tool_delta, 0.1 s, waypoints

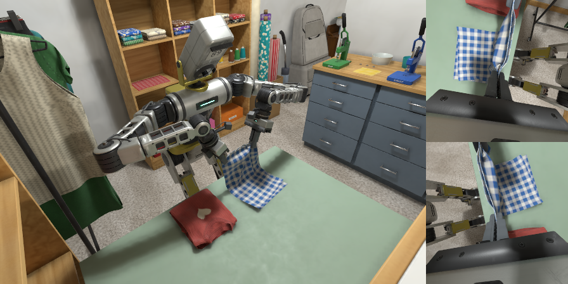R 0 591 721, 35 91 21, 61 -5 -79, 3. L 124 593 818, -29 91 -28, -61 5 79, 4. Base. Camera 1523, -4 57 82, 100 7 0

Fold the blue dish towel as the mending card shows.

R499527512513500505497 L494486509488500493499 B500500500
